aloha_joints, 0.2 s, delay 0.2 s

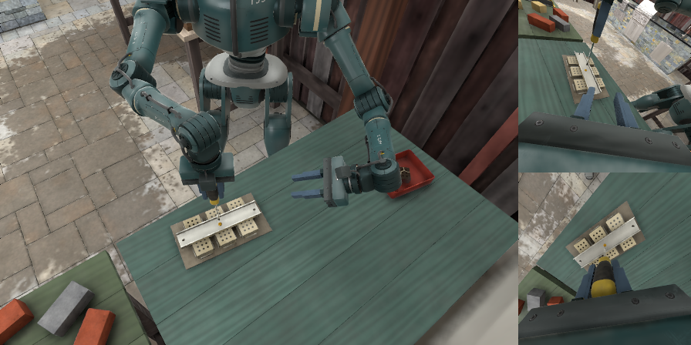R joints 79 2 -65 56 67 -104 40, 563 -11 188, 0 0 -100, -17 99 0, 27. L joints 39 35 -21 73 -74 93 -66, 510 189 161, -7 -91 -42, -99 0 17, 36. Torso joints 425. Base. Camera 964 131 837, -59 -5 -81, -8 100 0
[0.688, 0.604, -0.361, 1.276, -1.288, 1.632, -1.152, 0.32, 1.385, 0.034, -1.133, 0.986, 1.165, -1.809, 0.690, 0.25, 0.425, 0.000, 0.000, 0.000]

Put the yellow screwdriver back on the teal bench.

[0.714, 0.584, -0.372, 1.233, -1.283, 1.653, -1.168, 0.32, 1.407, 0.034, -1.156, 0.981, 1.192, -1.809, 0.268, 0.00, 0.425, 0.000, 0.000, 0.000]
